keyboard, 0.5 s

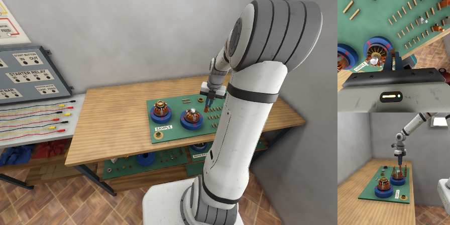R 212 526 529, 1 100 0, 94 -1 -33, 6. Base. Camera 680, 0 74 67, 100 0 0

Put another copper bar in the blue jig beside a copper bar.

> a29 f1 s7 q6 x6
